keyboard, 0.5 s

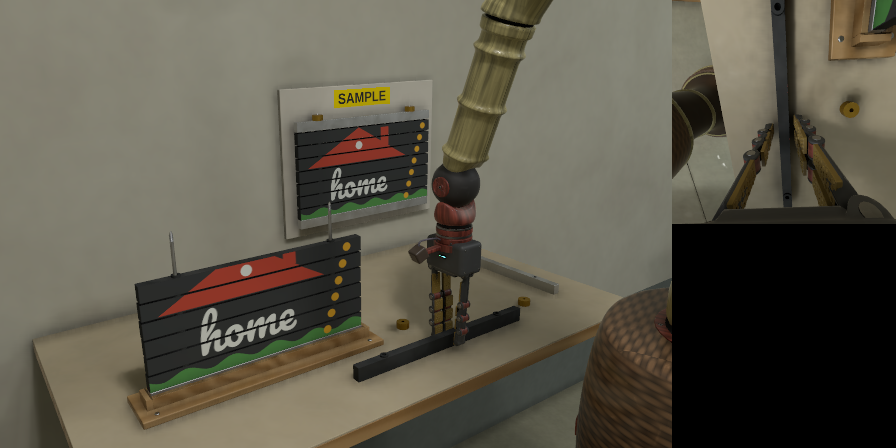R 202 508 1002, 0 100 0, -55 0 84, 33. Base. Camera 538, -1 29 96, 100 2 0

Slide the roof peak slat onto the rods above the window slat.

> f2 x33
